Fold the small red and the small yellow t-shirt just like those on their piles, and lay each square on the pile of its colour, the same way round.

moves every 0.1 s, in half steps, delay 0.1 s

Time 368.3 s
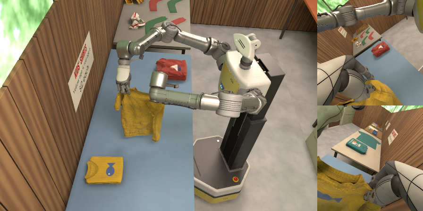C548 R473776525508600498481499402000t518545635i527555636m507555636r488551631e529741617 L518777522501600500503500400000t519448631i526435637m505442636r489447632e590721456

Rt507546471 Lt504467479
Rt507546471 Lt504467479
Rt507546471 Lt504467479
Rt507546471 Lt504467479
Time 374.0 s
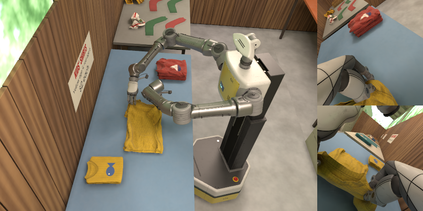C548 R476871592496596473488472405000t518545635i527555636m507555636r488551631e540795681 L519871589502596473503473404000t519448631i526435637m505442636r489447632e549791504

R506536554497500501500t507546472 L508538555494500501500t504467479
R504536553496500500500t507546472 L506536554494500501500t504467479
R504536553494500501500t507546472 L505534555496500502500t504467479
R504534553494500501500t507546472 L507534556496500502500t504467479
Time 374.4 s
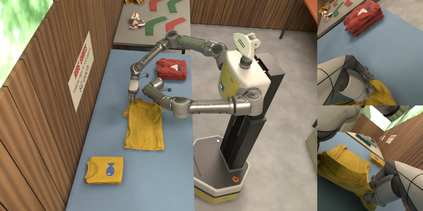C548 R477879604496595469488469406000t518545635i527555636m507555636r488551631e546803686 L519880601502595469503469405000t519448631i526435637m505442636r489447632e550796519

R507530549t507546472 L507530552494500501500t504467479
R505526544497500501500t507546472e510522504 L507526545t504467479
R505520534497500501500t507546472 L506518535497500501500t504467479
R502514523497500501500t507546472 L504512524t504467479
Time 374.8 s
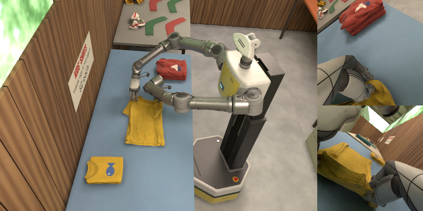C548 R478886614496594467488466407000t518545635i527555636m507555636r488551631e549807689 L520886611502594466503466406000t519448631i526435637m505442636r489447632e553801532

R501506513t507546472 L503506514t504467479
R502500504t507546472 L504502505t504467479
Rt507546472 Lt504467479
Rt507546472 Lt504467479
